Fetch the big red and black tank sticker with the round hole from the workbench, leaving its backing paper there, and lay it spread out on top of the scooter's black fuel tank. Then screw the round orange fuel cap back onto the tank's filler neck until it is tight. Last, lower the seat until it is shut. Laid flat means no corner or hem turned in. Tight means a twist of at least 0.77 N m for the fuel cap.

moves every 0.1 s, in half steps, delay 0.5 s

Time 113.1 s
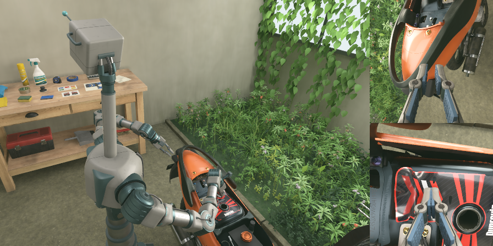C531 R568793526531592525563500423000e530746435 L486746563567574501436558449013e376705591

R486500522
R484502525
R483500527
R477500535
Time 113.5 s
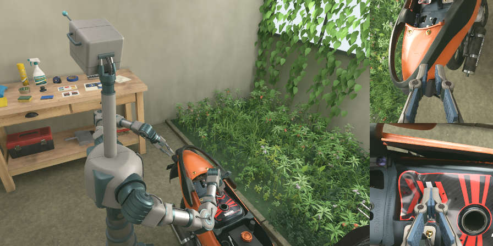C531 R566794529531592525563500423000e529746438 L486746563567574501436558449013e376705592

R475498541
R471498546
R487500520
R495494504
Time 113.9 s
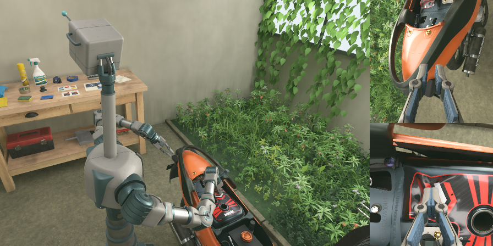C531 R564794532532592523563498422000e528745442 L487746563567574501436558449013e376704591

hold
R502496494
R501496496 B500500500
R500486497 L501496496
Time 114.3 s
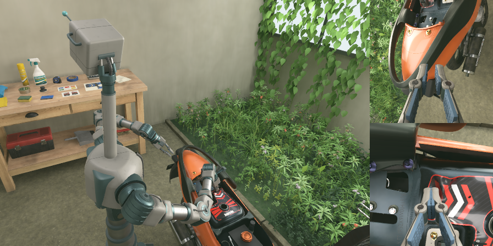C531 R560794539531592524563499423000e526744447 L486746564567574501436558449013e375704592

R499474494e514482498
R501458486499500502500e526474489
R506448472e529476481
R510456450496500505500
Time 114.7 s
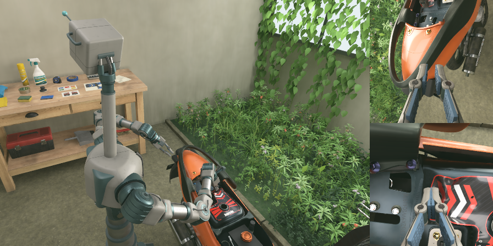C531 R560794539531592525563500423000e526744447 L486746563567574501436558449013e376705592

R515470429494500508500
R515480422496502509500
R515484426496502509500
R512488444495500506500
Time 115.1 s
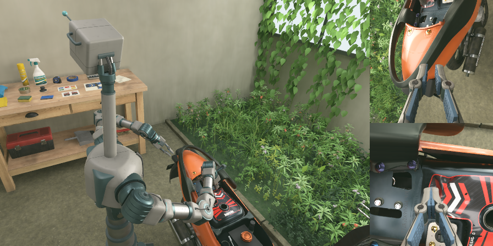C531 R560787537530592525563500423000e530740444 L486746564567574500436558449013e376705592

R507492463
R501494481
hold
hold
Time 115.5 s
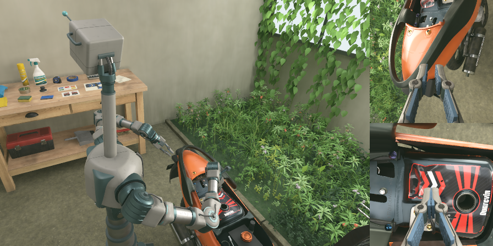C531 R564782520525595521563501422000e535740431 L486746563567574500436558449013e376705592

hold
R496502505498502503500
R488506516496502505500
R476514532494504508500
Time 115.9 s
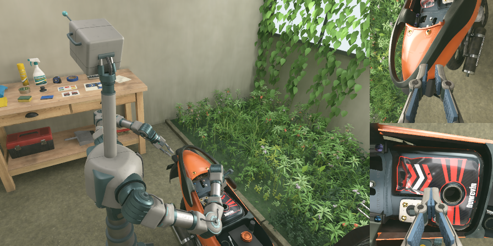C531 R565781517524595520563501422000e536740428 L486746564567574501436558449013e375705592

R468522543491504508500
R468526543491504508500
R475528534495504506500
R484528518498502503500
R492524507
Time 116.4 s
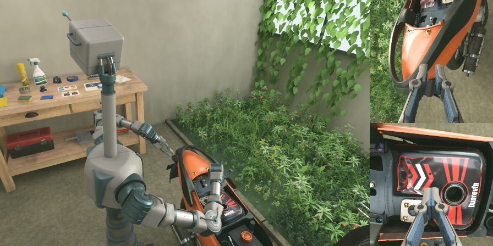C531 R563783520522596518562501422000e535740433 L486746564567574501436558449013e375705592

R497516500
R498510499
hold
hold
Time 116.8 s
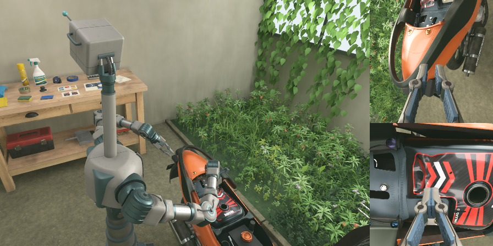C531 R557790529516598512559500420000e531740444 L486746564567574501436558449013e376705592

hold
hold
R500500497
R498504499
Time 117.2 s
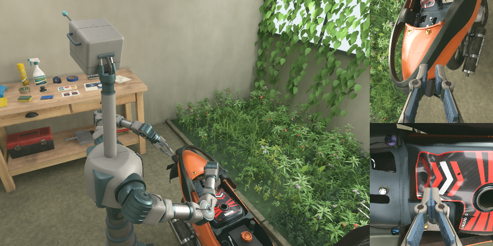C531 R557793529516598512560500420000e530740444 L486746564567574501436558449013e376705592

R495504504
R492504507
R490504510
R490500510
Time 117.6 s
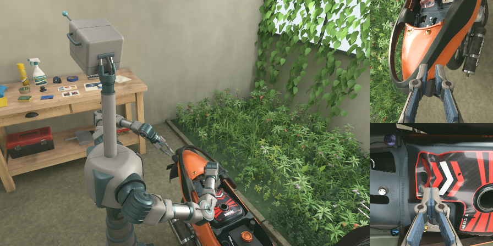C531 R557793529516598512560500420000e530741444 L486746564567574501436558449013e376705592

R490500510
R489500512
R490500510
R492500507
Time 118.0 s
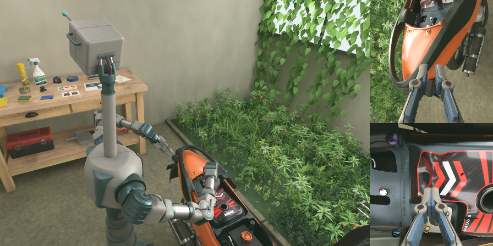C531 R556794531517598512559499420000e529741446 L486746563567574501436558449013e376705592

hold
hold
hold
R498490499
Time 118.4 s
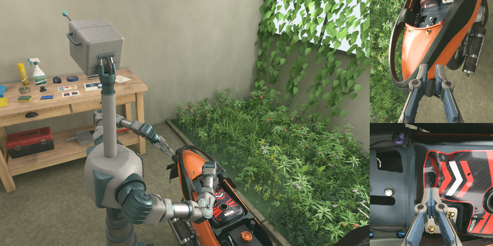C531 R554795533517598512560499420000e528740448 L486746564567574501436558449013e376705592

R501480498
R513468500500500503500
R526464505
R549476511496500505500
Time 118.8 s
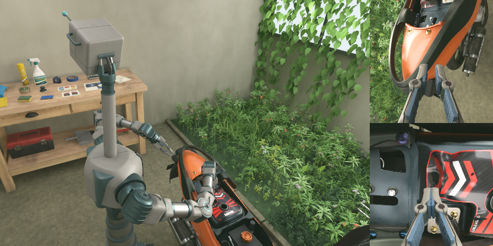C531 R554795533517598512560499420000e528740448 L486746564567574501436558449013e376705592

R565492516495500506500
R565504516498500506500
R554510515499500504500
R528516509
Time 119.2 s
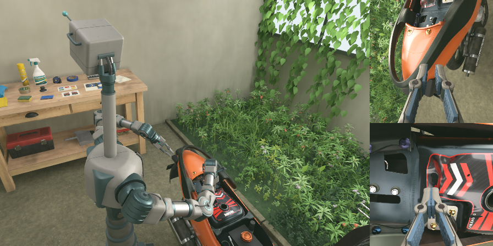C531 R556790534515598512560500420000e529737449 L486746564567574501436558449013e375705592

R508518503
R500516497
R498510496
hold
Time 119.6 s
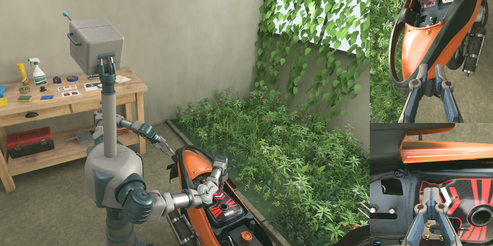C531 R570791538510599509560501420000e526726463 L486746564567574501436558449013e376705592

hold
hold
hold
R495500496
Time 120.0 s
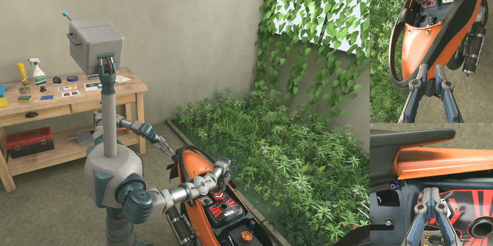C531 R571795539510599509560501420000e523724467 L486746564567574501436558449013e376705592

R495502496
R494502501
R493502502
R491500506
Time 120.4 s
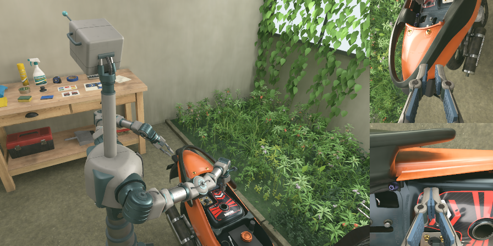C531 R571795539511599509560501420000e523724468 L486746564567574501436558449013e376705592

R490498507
R487498508
hold
hold
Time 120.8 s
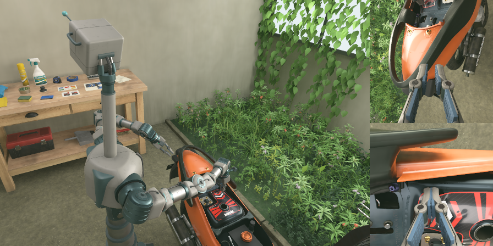C531 R571796539511599508560500420000e521723470 L486746563567574501436558449013e376705592

hold
R493490500502500501500
R491480506
R493464500
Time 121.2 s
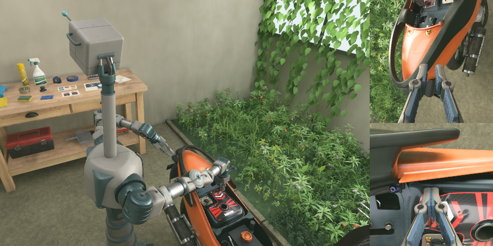C531 R571796540511599507560499420000e518720474 L486746563567574501436558449013e376705592

R495452486503500500500
R499458464506498495500
R498468452509498492500
R498476442509496492500
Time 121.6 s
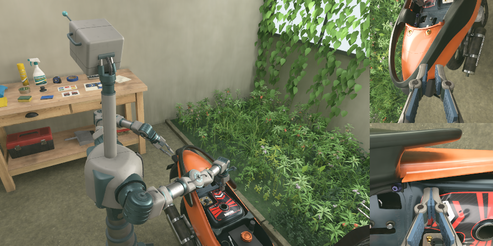C531 R570795541511599508560500420000e518719475 L486746564567574501436558449013e375705592

R499476434510494490500
R497478430511494488500
R495482429511496488500
R496482438507496490500
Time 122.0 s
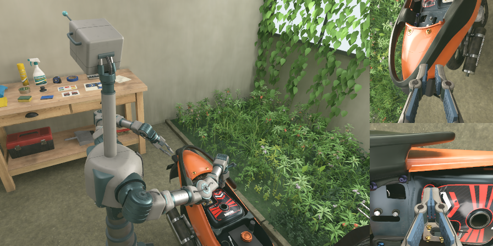C531 R569787537515598511561500421000e530729456 L486746564567574500436558449013e376705592

R499486454505496494500
R500492473504498495500
R501496486
hold
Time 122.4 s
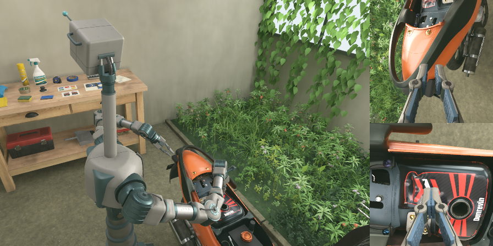C531 R569782523523595520564501423000e537736434 L486746563567574500436558449013e376705592

hold
hold
hold
hold
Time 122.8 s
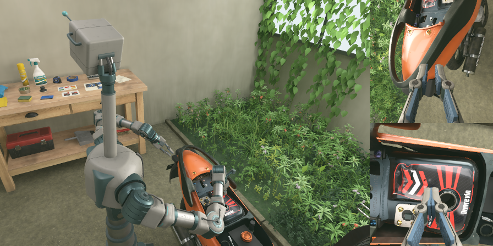C531 R569781517526594524565501424000e538737426 L486746564567574501436558449013e375705592

R501496496
hold
hold
hold
R496500505499500502510
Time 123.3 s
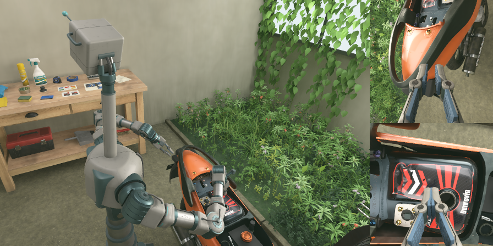C531 R569781517526594523565501424000e538737426 L486746564567574501436558449013e375705592

R489504514498502503500
R481508529496502505500
R473510540495504506508
R470512547494506508500
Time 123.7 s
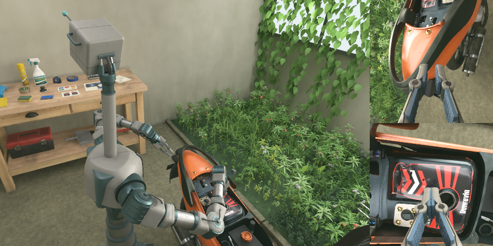C531 R569781516526594523565501424000e538737425 L486746564567574501436558449013e375705592

R468514551494504508507
R469516549494504508500
R471514543492504507503
R476508532496504505500
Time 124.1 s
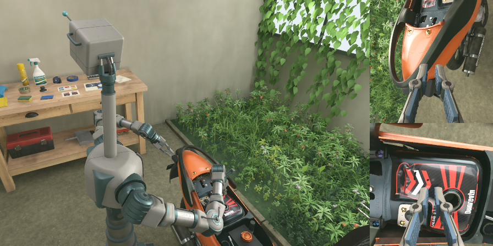C531 R566782521524595521564501423012e537737433 L486746564567574501436558449013e375705592

R486502519498502503500
R492500507
hold
hold
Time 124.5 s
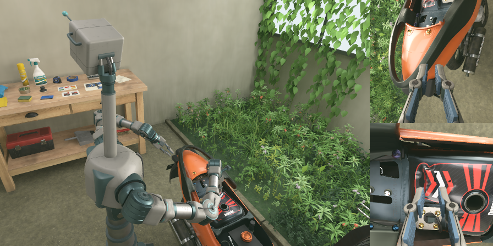C531 R560787532518597515561501421026e532735447 L486746564567574501436558449013e376705592

hold
R501484496
R504472491500500500508
R521472465499494502500e513496480
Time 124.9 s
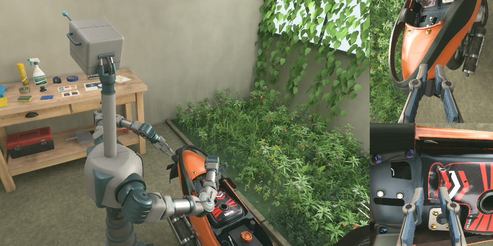C531 R557788536516598512560500420026e530735451 L486746564567574501436558449013e376705592

R539482437496488505514e521500458
R552494419494486505500
R555502416494486505509
R553502415494484505500
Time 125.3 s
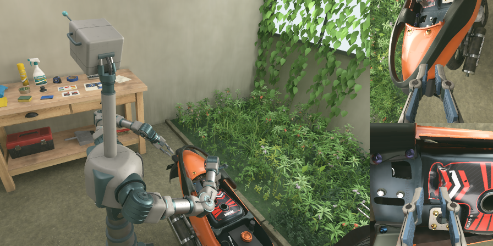C531 R558786536516598512560500420026e531734450 L486746564567574501436558449013e376705592

R553502415495484506509
R553502415495484506500
R553504415494486505509
R555502416495486504500
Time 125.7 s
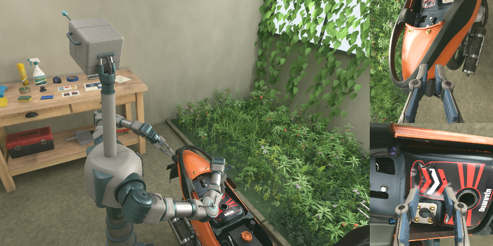C531 R566784523513599510567499425045e536734439 L486746564567574501436558449013e376705592

R555502416495484504510
R556502414494484505500
R553502415494486505509
R551500418495486504500
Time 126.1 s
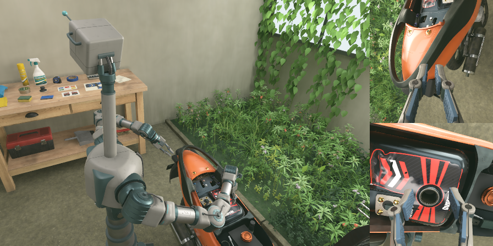C531 R578785505507599508575500434061e541732426 L486746563567574501436558449013e375705592

R547502426495486504504
R537500443495490504500
R522500464496494502500
R509498482
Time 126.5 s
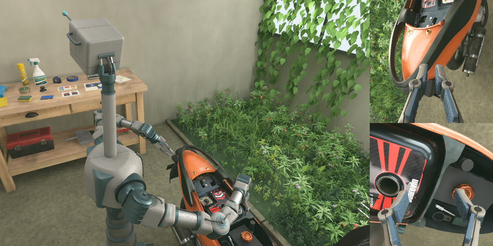C531 R592786485503600503583500444083e543729417 L486746564567574501436558449013e375704592

hold
R500496497
hold
R498498499
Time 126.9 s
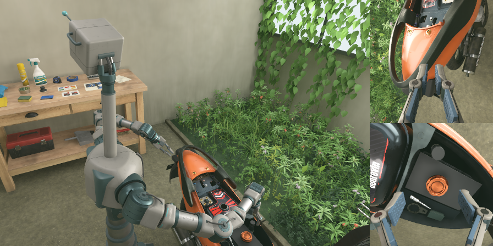C531 R599787473500600500587500450087e545727414 L486746563567574501436558449013e375704592

R496508495
R494520488
R491540478
R487558473
R487562478
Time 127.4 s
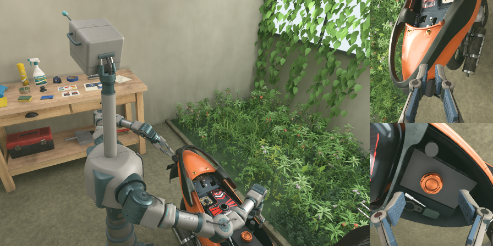C531 R600787472500600500587500451087e545726414 L486746564567574501436558449013e375704592

R492556484e485532504
R496548492e488526513
R498544496
R498530499501500498500
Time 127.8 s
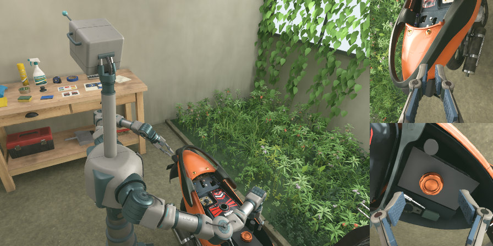C531 R599794469500600500587500451086e543730411 L486746564567574501436558449013e375704592

R498516499
R498504499
hold
hold
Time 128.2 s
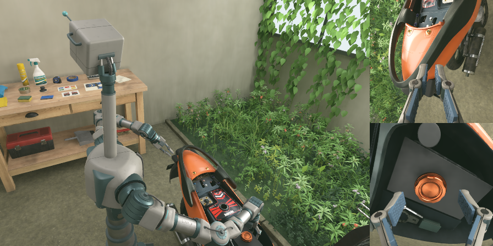C531 R598807467500600500587500451087e541735413 L486746564567574501436558449013e375704592

R500498497500500500460
R500498497500500500460
R498496499500500500460
hold
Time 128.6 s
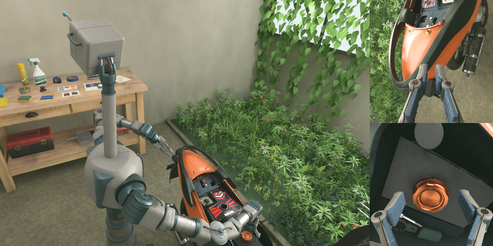C531 R598810467500600500587500451087e540736413 L486746564567574501436558449013e375704592

hold
R500496497502500501460
R500498497502500501460
R498498499501500498490
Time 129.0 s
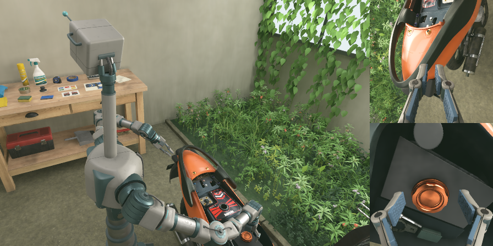C531 R598810467500600500587500451087e540736413 L486746564567574501436558449013e375704592

R498498499501500498490
R498498499500500500490
hold
hold
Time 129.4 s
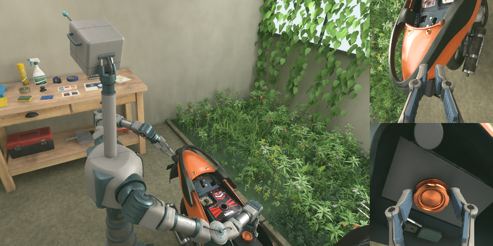C531 R598810467500600500587501451063e540736413 L486746564567574501436558449013e375704592

hold
hold
R497482498
R497464498
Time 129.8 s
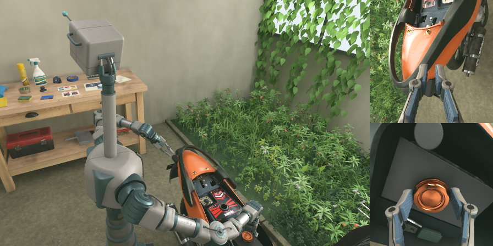C531 R598810467500600500587500451063e540736413 L486746564567574501436558449013e375704592

R500436497
R500412497
R496398499
R491398506
R473420527
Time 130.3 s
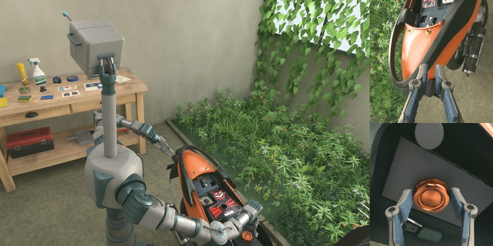C531 R597808467500600500587500451063e541735411 L486746564567574500436558449013e375704592

R451446553
R436472570
R434486576
R431492576
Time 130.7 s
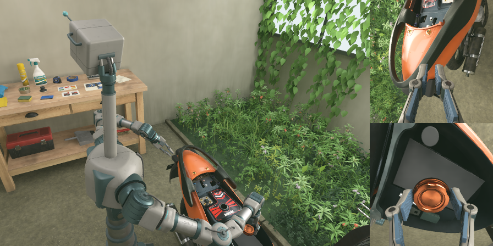C531 R597790467501600501587500451063e544729406 L486746563567574501436558449013e375704592

R431492576
R434492576e489514559
R439492569
R453494550
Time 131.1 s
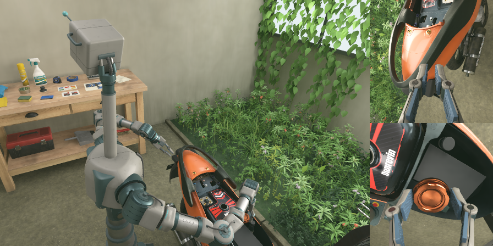C531 R585780481501600501587500451063e544729412 L486746564567574501436558449013e375704592

R470494530
R486496512
hold
R500496497
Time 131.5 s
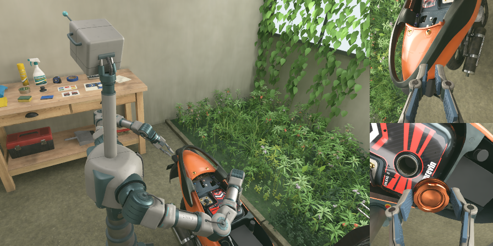C531 R571779498500600501587500451063e542731422 L486746564567574501436558449013e375704592

hold
hold
R502502501
R504510505498500499500
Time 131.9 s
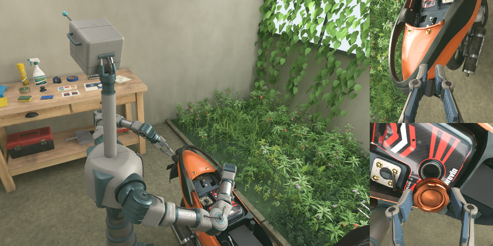C531 R567779502500600501587500451063e541731426 L486746564567574501436558449013e375705592

R506520512
R507526518
R505530514500500500500
R502530507
R500528500
